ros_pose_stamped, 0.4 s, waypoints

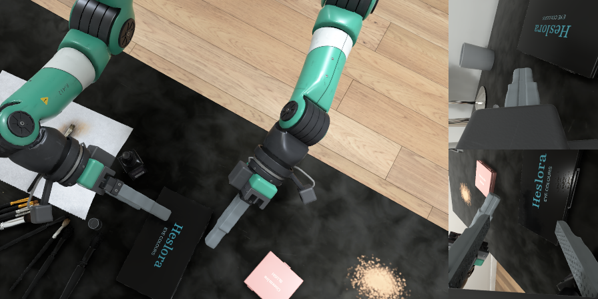R 461 -287 86, 43 61 -67, -39 -54 -74, 80. L 526 -191 58, 60 -69 -39, -57 -3 -82, 0. Base. Camera 587 -188 849, -25 5 -97, 17 99 1
right_pose: {position: {x: 0.4609, y: -0.2873, z: 0.0860}, orientation: {x: -0.870, y: 0.278, z: -0.124, w: 0.388}}
right_gripper: {position: 0.0800}
left_pose: {position: {x: 0.5260, y: -0.1911, z: 0.0581}, orientation: {x: -0.467, y: 0.692, z: -0.546, w: 0.067}}
left_gripper: {position: 0.0000}
base: {forward: 0.0000, left: 0.0000, turn_left: 0.000}

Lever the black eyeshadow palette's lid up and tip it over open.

right_pose: {position: {x: 0.4632, y: -0.2836, z: 0.0533}, orientation: {x: -0.870, y: 0.277, z: -0.124, w: 0.388}}
left_pose: {position: {x: 0.5243, y: -0.1946, z: 0.0250}, orientation: {x: -0.483, y: 0.716, z: -0.500, w: 0.061}}
